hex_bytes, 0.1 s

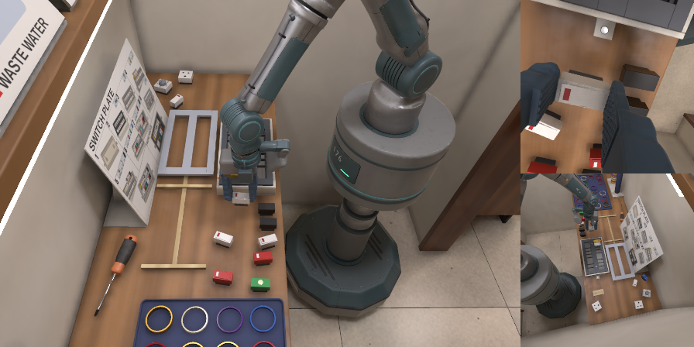R 3 794 600, 8 100 -2, 100 -8 -4, 44. Base. Camera 1731, 3 76 65, 100 -4 0

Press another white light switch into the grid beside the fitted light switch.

9567BF7A18038047EC9F4800800800
